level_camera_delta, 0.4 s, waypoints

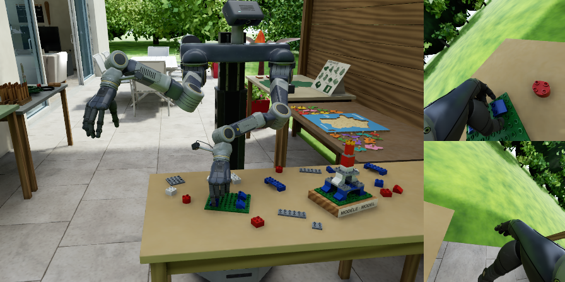R -349 334 1062, 0 100 0, -29 0 -96, 96, tips 15 -12 123, 21 106 124, 4 106 125, -13 107 122, -28 104 102. L 13 602 1070, 0 100 0, 15 0 99, 29, tips 14 -17 124, 15 -77 125, 7 -45 69, -10 -41 62, -21 -40 55. Base. Camera 632, 0 33 94, 100 0 0

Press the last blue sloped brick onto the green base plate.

R500501500t500500500 L500484500500501500499t501500501i500499500m500501505r500500503l500500503 B500500500
